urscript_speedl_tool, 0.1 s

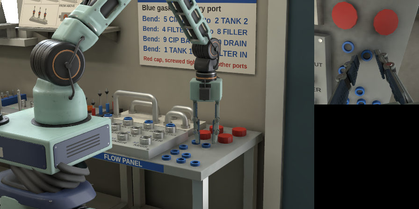R 143 491 1584, -1 100 0, 98 0 -19, 39. Base. Camera 527, -1 24 97, 100 2 0

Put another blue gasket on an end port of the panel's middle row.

speedl(in_tool([0.006, 0.000, 0.033, 0.00, 0.00, 0.00]), a=5)
rq_move(183)
set_base([0.000, 0.000, 0.00])
